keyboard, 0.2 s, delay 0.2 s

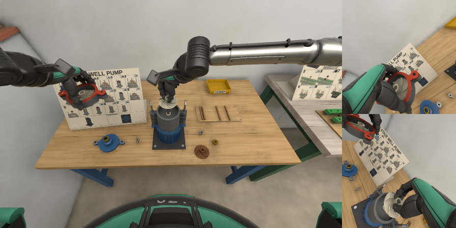R -13 337 347, -1 100 -1, -54 0 84, 12, tips 16 34 125, 24 59 125, 6 63 125, -10 43 56, -22 42 51. L -291 302 326, 0 100 8, -1 8 -100, 93, tips 15 4 125, 21 -105 124, 4 -105 126, -12 -103 122, -28 -101 104. Base. Head 0 49. Camera 621, 0 78 62, 100 0 0

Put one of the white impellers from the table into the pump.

R> q1 x11 thumb -1 0 0 L> x15
